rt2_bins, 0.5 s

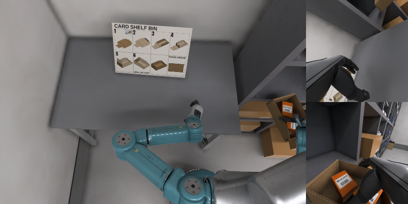R 455 -335 101, 57 17 -81, 29 -96 1, 96, tips 16 -25 117, 22 115 118, 4 115 120. L 431 198 133, 27 25 -93, -88 45 -13, 66, tips 15 -6 124, 21 -87 126, 4 -87 126. Base. Camera 74 361 1167, 37 2 -93, 4 -100 -1

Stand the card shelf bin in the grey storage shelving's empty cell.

0 197 111 127 129 129 78 0 128 128 128 128 128 128 128 128 128 128 128 128 128 128 128 78 128 128 128 128 128 128 128 128 128 128 128 128
